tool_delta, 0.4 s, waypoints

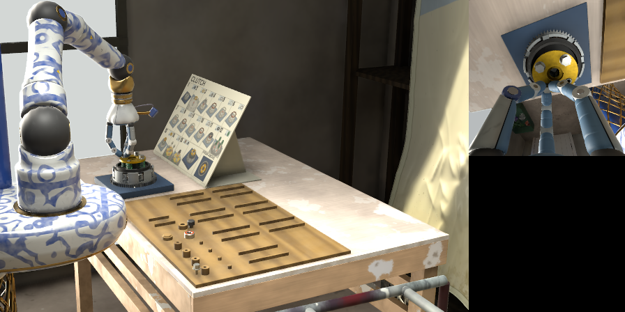R -318 600 2050, 1 100 0, -30 0 -95, 8, tips 0 -11 146, 10 6 146, -11 6 147. Base. Camera 708, 0 29 96, 100 -1 0

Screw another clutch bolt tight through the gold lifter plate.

R500500500500500505506t500497500i503501500m497501500 B500500500
